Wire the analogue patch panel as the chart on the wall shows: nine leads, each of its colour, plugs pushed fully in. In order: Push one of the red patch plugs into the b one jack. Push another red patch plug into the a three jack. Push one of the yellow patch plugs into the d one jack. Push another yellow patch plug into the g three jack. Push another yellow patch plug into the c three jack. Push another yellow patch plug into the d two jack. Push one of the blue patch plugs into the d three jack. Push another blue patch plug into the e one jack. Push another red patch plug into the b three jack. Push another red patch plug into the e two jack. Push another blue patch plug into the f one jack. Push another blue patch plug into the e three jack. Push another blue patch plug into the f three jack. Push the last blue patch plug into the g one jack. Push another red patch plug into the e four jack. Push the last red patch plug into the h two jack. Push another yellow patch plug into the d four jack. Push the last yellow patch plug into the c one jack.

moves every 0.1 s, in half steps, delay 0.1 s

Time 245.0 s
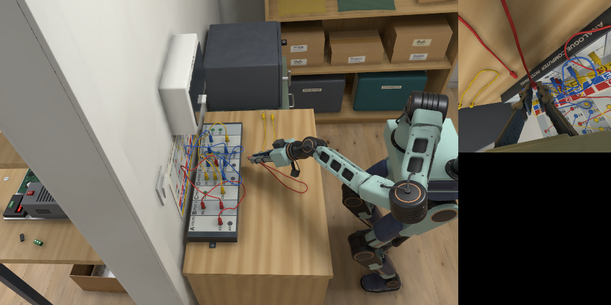C549 R503783485430562535440475424013e603717392

R545412441456520505500e561320523
R544410440455520504500
R540410442452522504500e579312576
R535414446448526502500e579338587
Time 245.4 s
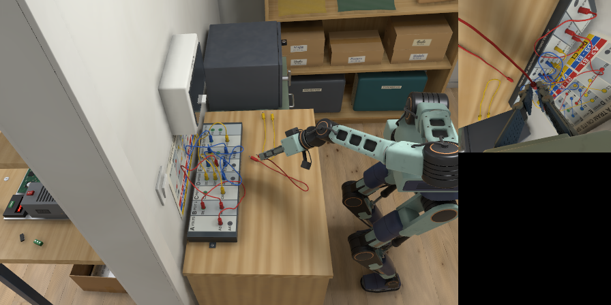C549 R511766473431568525433452444013e619678401

R529418452447528501500e575366597
R519428460446530498500e557398592
R509440472446530496500e530436567
R494454487447532494500e497466541
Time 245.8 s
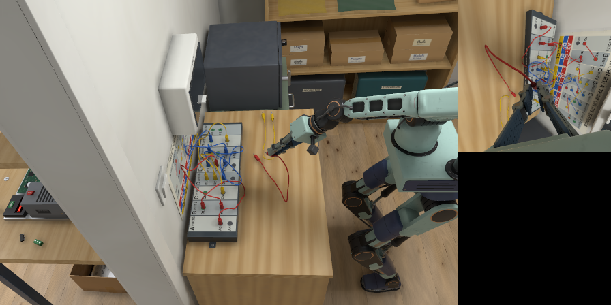C549 R517749463435576508424436486013e631657419

R484468499445532493500e471474536
R471486515447532489500e443476544
R459500526448532488500
R450512537451532487500
